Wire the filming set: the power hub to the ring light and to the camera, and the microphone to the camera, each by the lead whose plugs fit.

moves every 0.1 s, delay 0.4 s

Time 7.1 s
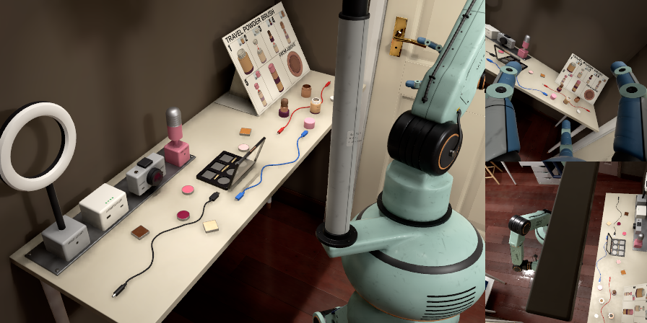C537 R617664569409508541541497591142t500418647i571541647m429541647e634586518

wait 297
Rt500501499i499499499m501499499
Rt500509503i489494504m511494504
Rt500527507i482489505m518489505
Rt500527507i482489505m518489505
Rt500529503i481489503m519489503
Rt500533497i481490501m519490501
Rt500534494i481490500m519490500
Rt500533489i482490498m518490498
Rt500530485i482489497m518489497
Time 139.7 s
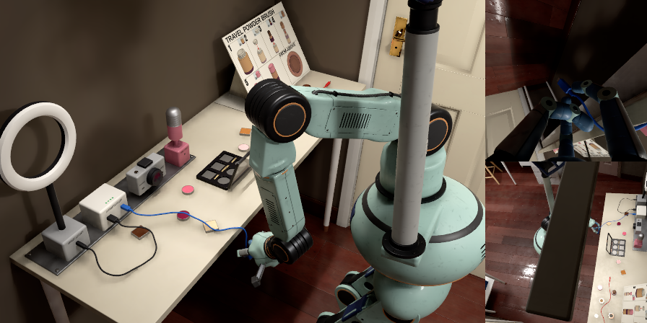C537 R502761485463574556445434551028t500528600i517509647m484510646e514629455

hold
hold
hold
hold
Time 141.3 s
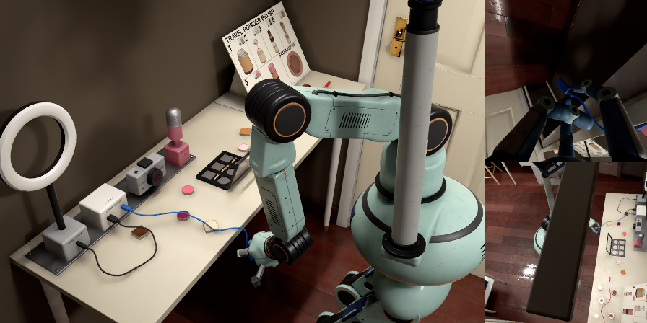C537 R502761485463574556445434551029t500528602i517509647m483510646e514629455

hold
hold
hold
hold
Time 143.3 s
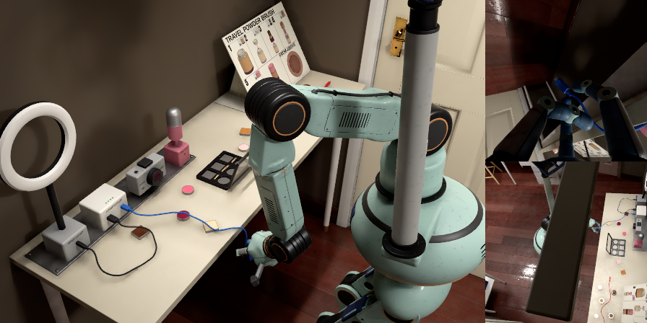C537 R502761485463574556445434551029t500528602i517509647m483510646e514629456

Ri484491491m516491491
Ri485491490m515491490
Ri485493489m515493489
Ri484495489m516495489
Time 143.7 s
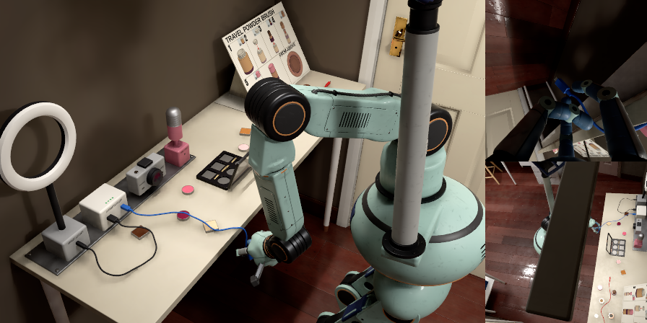C537 R502761485463574556445434551027t500528602i516509647m484509646e514629456

Rm517498489
Rt500500499m517500490
hold
Rm516500491
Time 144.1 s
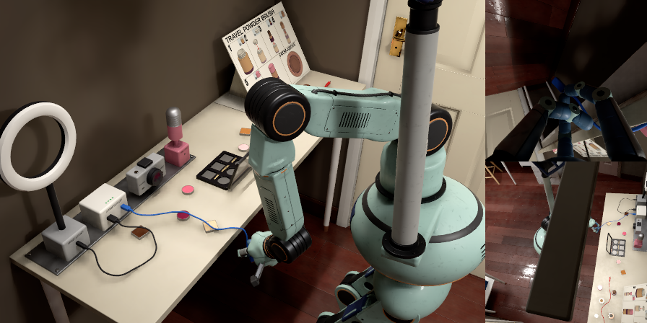C537 R502761485463574556445434551013t500528602i508500641m492500641e514629456

hold
hold
Rt500500501i487498494m512497495
Rt500500499i484496489m516495489
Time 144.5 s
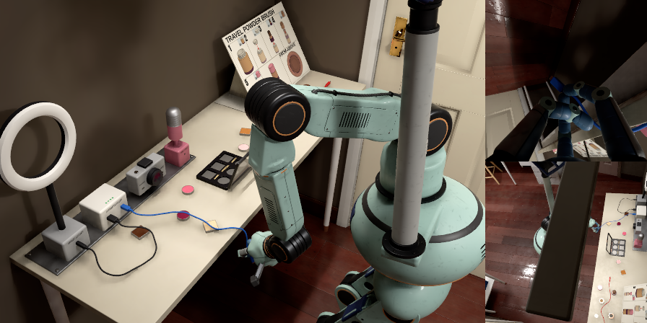C537 R502761485463574556445434551013t500528601i508500641m493500640e514629456

Rt500500498
hold
Rm515498490
Rt500500501
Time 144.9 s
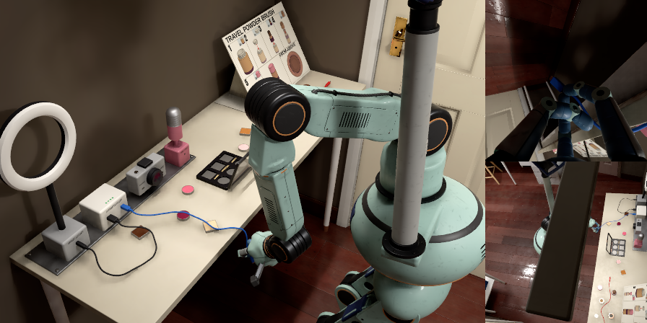C537 R502761485463574556445434551013t500528602i508499641m493499640e514629456

hold
hold
hold
hold
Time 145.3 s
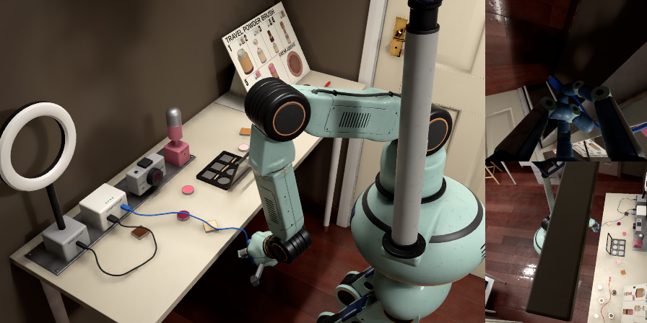C537 R502761485463574556445434551013t500528600i508497640m493497639e514629456

hold
hold
hold
hold
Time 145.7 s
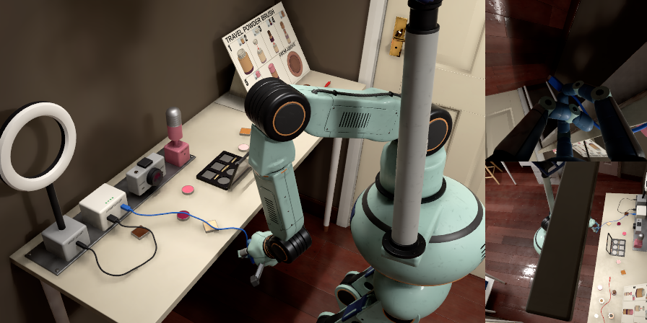C537 R502761485463574556445434551013t500528601i508497640m493498639e514629456

R501495499500498499500
R503489497499496498500
R504484496497493496500
R503480495496489494500
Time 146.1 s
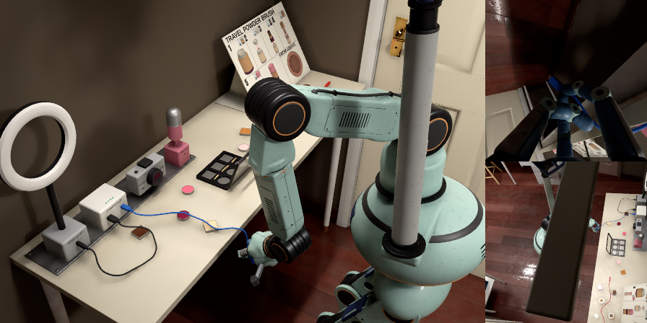C537 R502761485463574556445434551013t500528601i508497640m493497639e514629456

R501477494494484492500
R500475493493480491500
R499474493493477490500
R498474493493476491500
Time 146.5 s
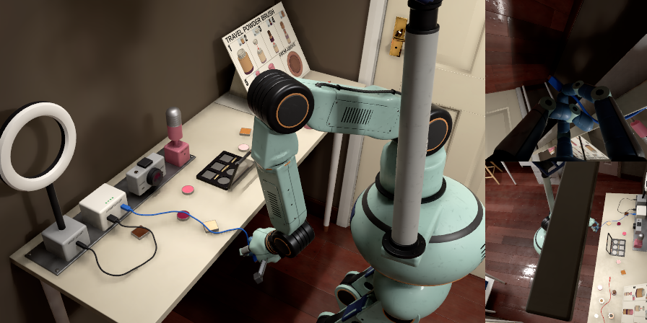C537 R503756484462577551438438548013t500528601i508497640m493497639e517620458

R496474494493474492500
R495474494494473493500
R492473496496472495500
R489473497497472497500
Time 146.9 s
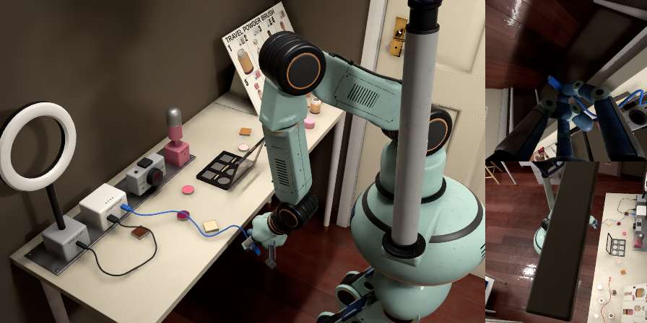C537 R503745480460586531418451530013t500528601i508497640m493497639e524603470

R484473499499472499500
R481473501501471500500
R479474503504471501500
R479475504506471502500
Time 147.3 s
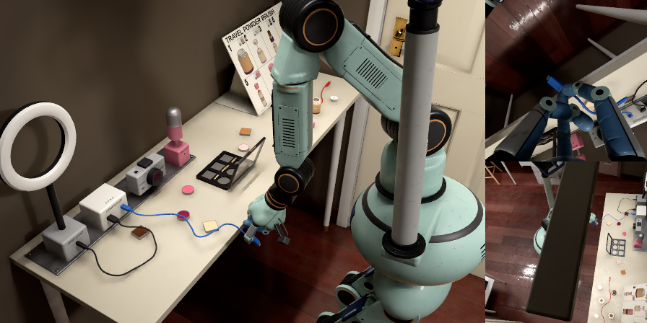C537 R500733477460591509408460497013t500528601i508497640m493498639e534589484

R479476503507472503500
R479478503508473503500
R479480504510473502500
R479483505511473502500
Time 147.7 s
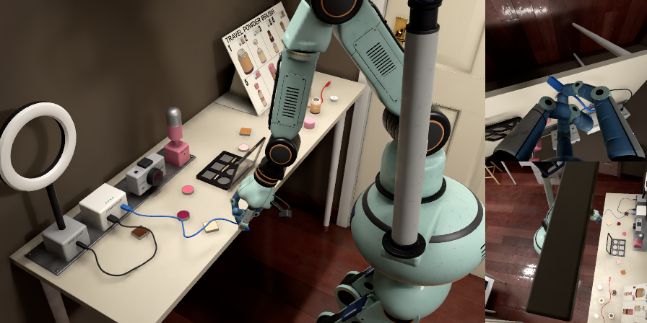C537 R492722477459591495419461457013t500528601i508497640m494498639e543581491

R478487507512474501500
R478492510513475500500
R477497512514475499500
R476500513515476499500
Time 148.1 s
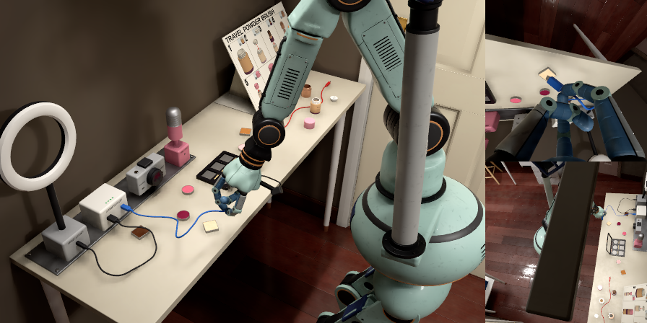C537 R482711479459591490450469419013t500528601i508497640m494498639e548578494

R475501514516476498500
R476501515517477498500
R476502515517477498500
R477502513518477497500
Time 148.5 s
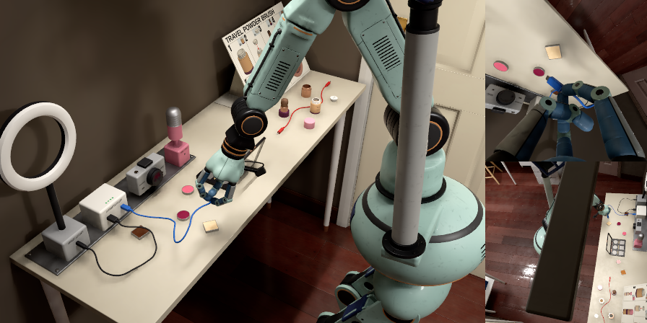C537 R473710483462592494480485403013t500528601i508497640m494498639e544581495

R478503513518477496500
R478505513518478496500
R479507513519479496500
R480509512519479495500
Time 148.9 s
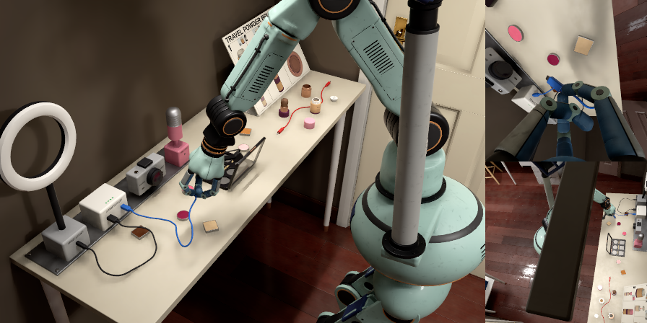C537 R462711490466594507520514403013t500528601i508497640m494498639e538585494

R482511512519479494500
R483512512519480494500
R483513512519482494500
R484515512517483494500
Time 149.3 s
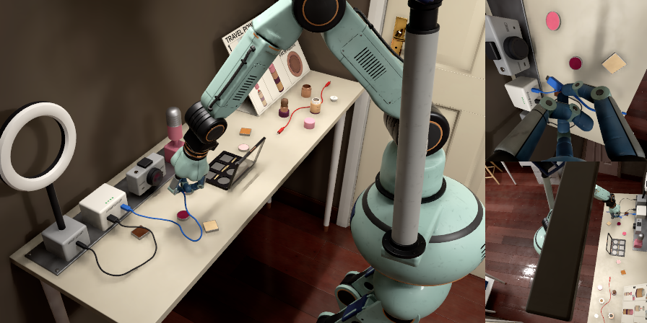C537 R453714496468592522551536422013t500528601i508497640m494498639e530592492

R486516512514487496500
R487518513511490497500
R489518511506494498500
R492518510503497499500
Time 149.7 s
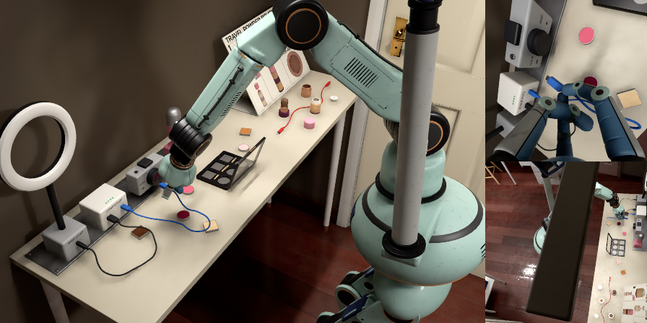C537 R445719501468587537573548452013t500528601i508497640m494498639e522601489

R494515508
R496511505
R498505503
hold
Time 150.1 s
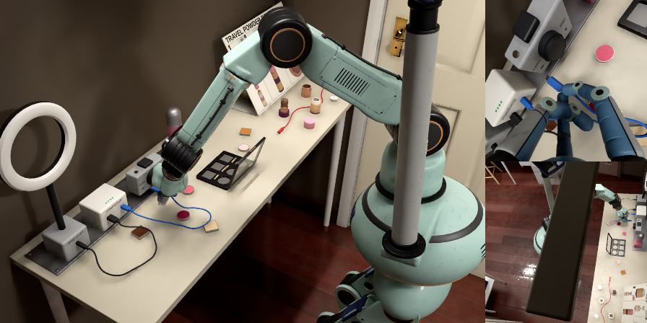C537 R441726506467584543579549464013t500528601i508497640m494498639e516609489

R500500500
hold
hold
hold
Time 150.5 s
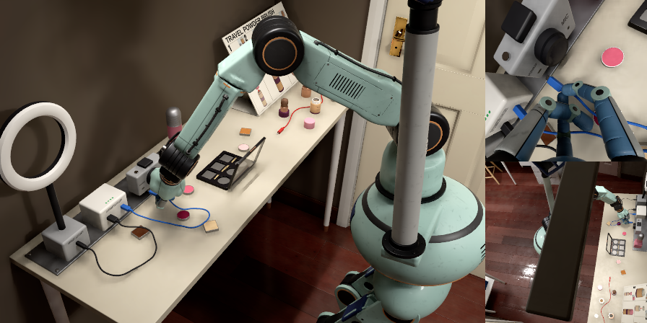C537 R439730508467584544580550465013t500528601i508497640m494498639e515611490

hold
hold
hold
hold
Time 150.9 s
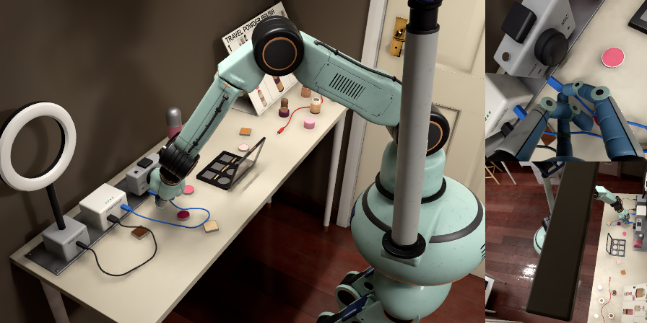C537 R439730508467583544579550465013t500528601i508497640m494498639e515611490

hold
hold
hold
hold
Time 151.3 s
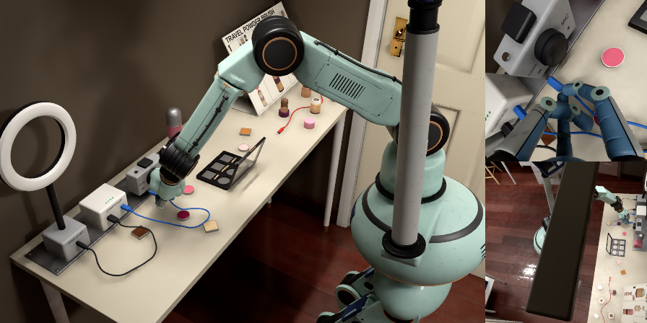C537 R439730508467584544579550465013t500528601i508497640m494498639e515611490

hold
hold
R498500501497501500500
R496499502493502501500
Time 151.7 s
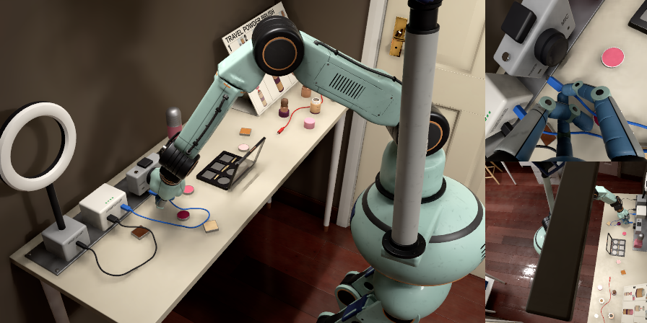C537 R439730508467584544579550465013t500528601i508497640m494498639e515611490

R495499502491502501500
R495498502491502501500
R495499502
R496500501
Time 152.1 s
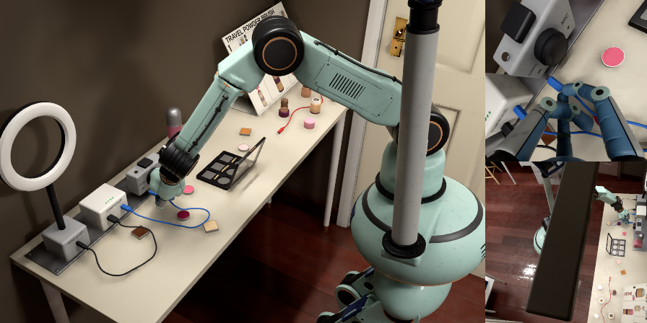C537 R439730508467585542579549463013t500528601i508497640m494498639e515611491

hold
hold
hold
hold
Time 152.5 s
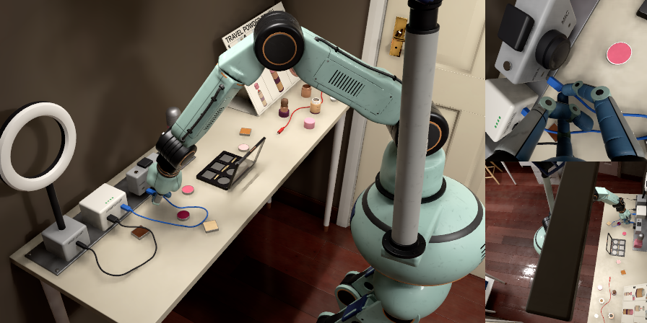C537 R436730509467588534578546457013t500528601i508497640m494498639e515611494

hold
hold
R499499502
R497498503
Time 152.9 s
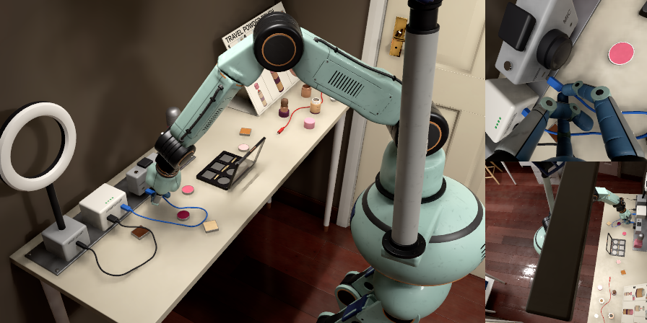C537 R436730509467588534578546457013t500528601i508497640m494498639e515611494

R497499503
R497500502
R497500502
R497499502
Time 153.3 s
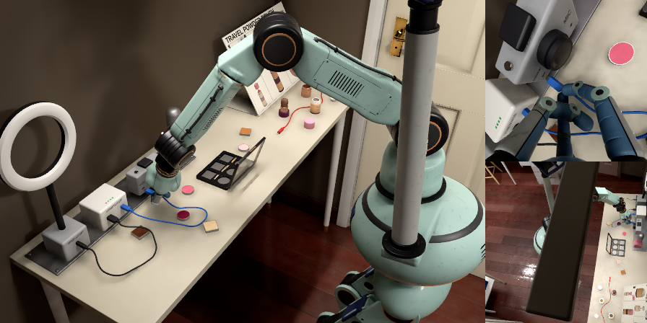C537 R436729509467588534578546457013t500528601i508497640m494498639e515611494

R496499503
R495499504
R495499504
R495500504t500500499
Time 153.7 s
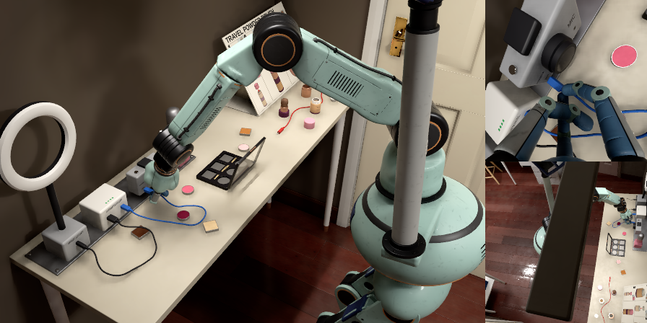C537 R435729510467588534578546457013t500528601i508497640m494498640e515611494

R495500504
Rm515494489
Rt500500501i485494489
Rt500500502
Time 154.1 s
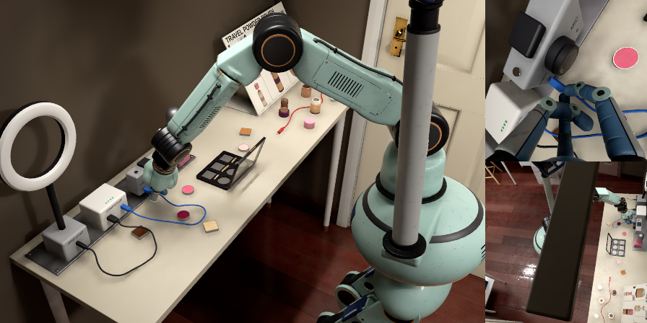C537 R434729511467588534578546457012t500528601i508500641m493501640e515612495

Rt500500502
hold
hold
hold
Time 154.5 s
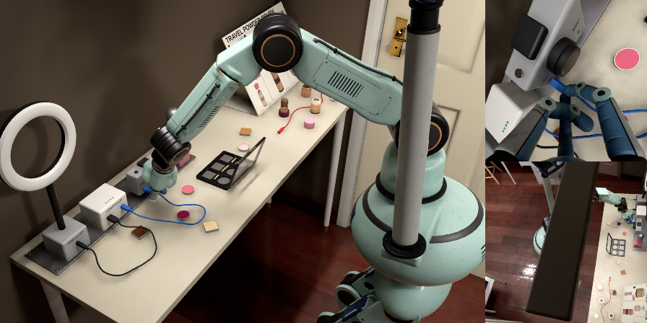C537 R434728511467588534578546457013t500528601i508501641m493502640e515612495

hold
hold
hold
hold
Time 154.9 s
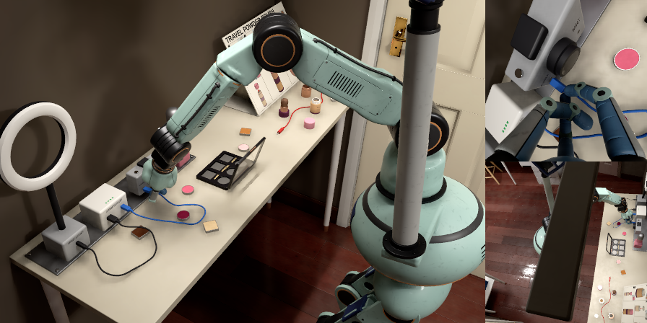C537 R434728511467588534578546457013t500528602i508501641m493502640e515612495

hold
hold
hold
hold
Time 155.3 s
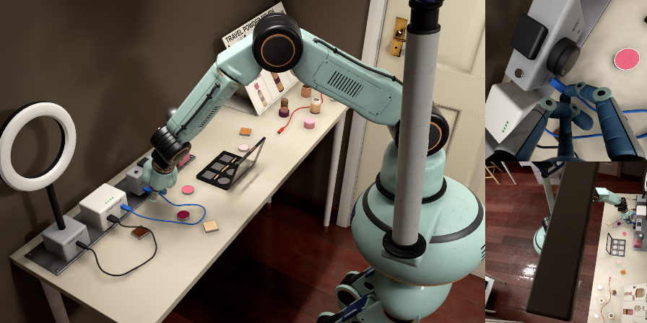C537 R434728511467588534578546457013t500528602i508501641m493502640e515612495

hold
hold
hold
hold
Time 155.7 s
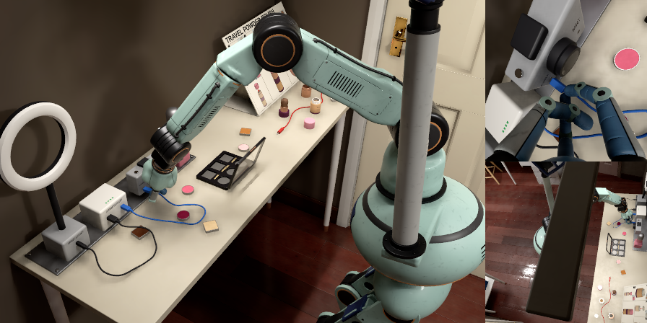C537 R434728511467588534578546457013t500528602i508501641m493502640e515612495

hold
hold
hold
hold
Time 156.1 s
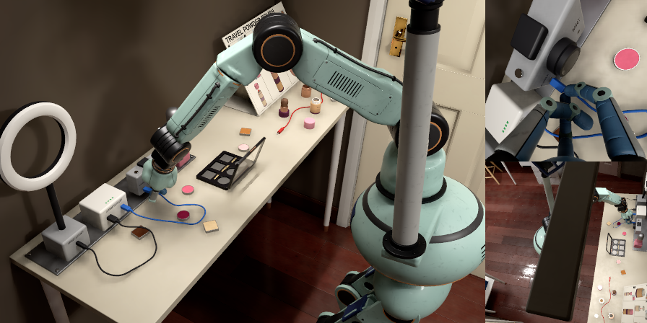C537 R434728511467588534578546457013t500528602i508501641m493502640e515612495

R494501504
R491500506
R490499507
R490500507
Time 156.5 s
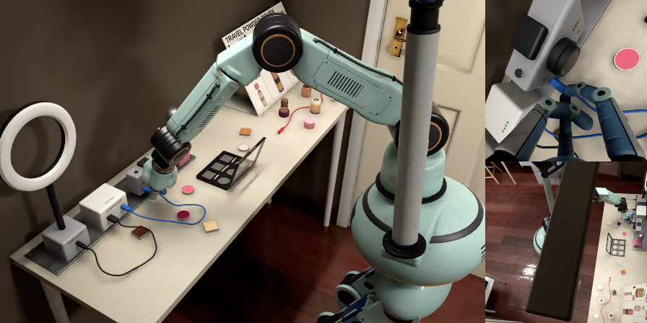C537 R434728511467588534578546457013t500528602i508501641m493502640e515612495

hold
hold
hold
hold
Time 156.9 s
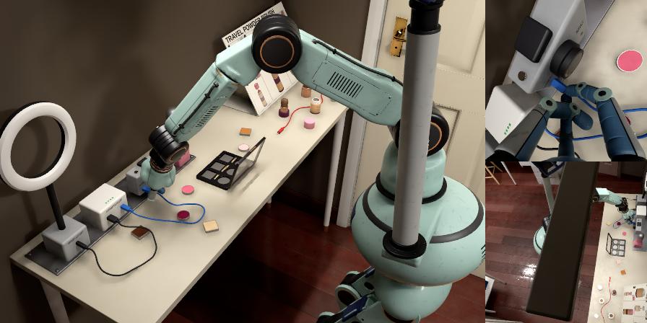C537 R432728512467588534578545457015t500528602i508504641m493505641e514613495

hold
hold
R498502502
R503503498
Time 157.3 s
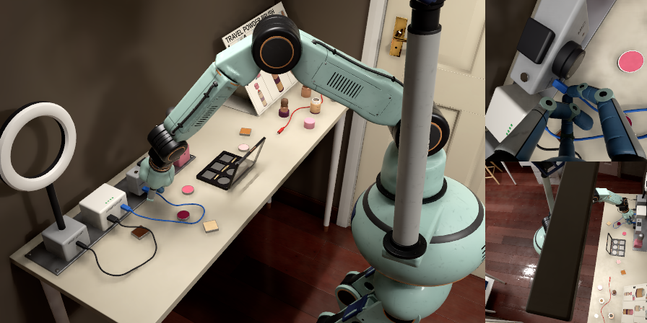C537 R432728512468588534578545456016t500528602i508506642m493507641e514613495

R506504496
R507503495
R505501496
R503500497
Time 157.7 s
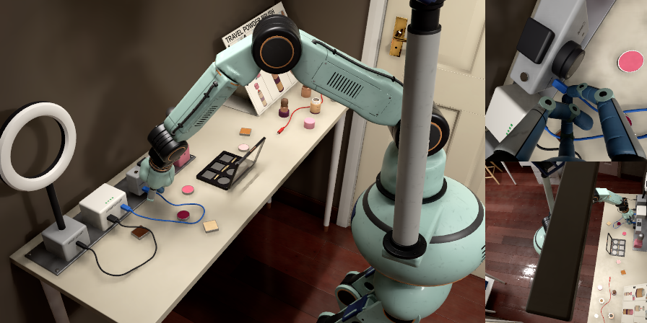C537 R432728512467588534578545457014t500528602i508503641m493504641e514612495

hold
hold
hold
hold
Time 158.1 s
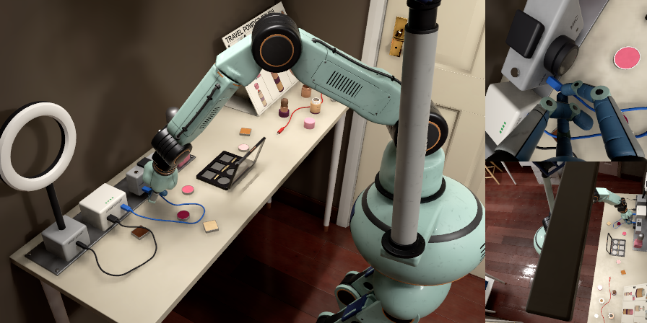C537 R434729510467588534578546457014t500528602i508495639m494496639e515612494

hold
hold
hold
hold
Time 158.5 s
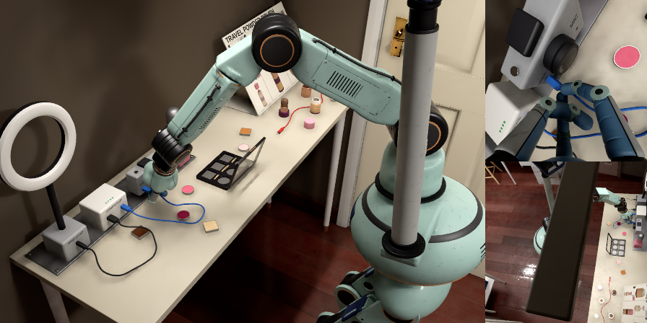C537 R434729510467588534578546457014t500528602i508494639m494496638e515612494

hold
hold
hold
hold
